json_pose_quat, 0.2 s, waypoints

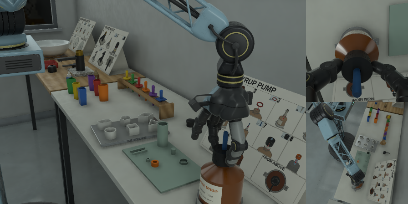R 514 -681 172, 0 0 -100, 13 99 0, 49, tips 0 -37 176, 30 103 173, 0 35 177, -30 103 172. Camera 40 -1246 576, 41 84 -36, 90 -44 0
{"arm": {"position": [0.514, -0.681, 0.172], "rotation": [0.000, 0.067, 0.998, 0.002], "gripper": 0.049, "thumb": [0.000, -0.037, 0.176], "index": [0.030, 0.103, 0.173], "middle": [0.000, 0.035, 0.177], "ring": [-0.030, 0.103, 0.172]}}

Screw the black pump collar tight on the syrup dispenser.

{"arm": {"position": [0.516, -0.679, 0.174], "rotation": [0.005, 0.268, 0.963, 0.000], "gripper": 0.035, "thumb": [0.000, -0.022, 0.172], "index": [0.030, 0.099, 0.175], "middle": [0.000, 0.013, 0.171], "ring": [-0.030, 0.098, 0.176]}}
